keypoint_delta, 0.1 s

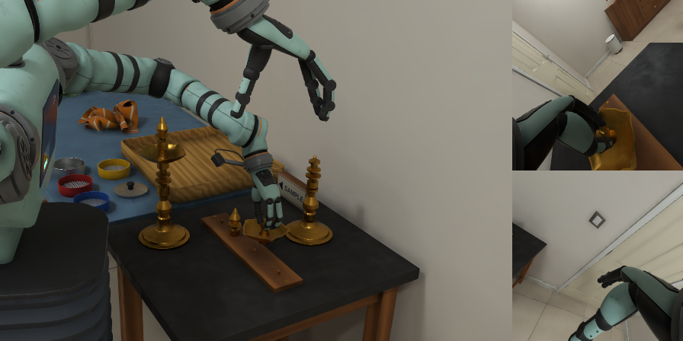R 37 211 663, 0 100 0, 98 0 18, 81, tips 13 -10 103, 18 89 104, 3 90 105. L 47 613 1124, 0 100 0, -57 0 82, 17, tips 13 -22 105, 18 -51 105, 3 -52 105. Base. Camera 701, 2 40 92, 100 -5 0

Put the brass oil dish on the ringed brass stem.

R500500500t500500500 L500499500509500487492500512t501484496i500510496m501506498 B500500500
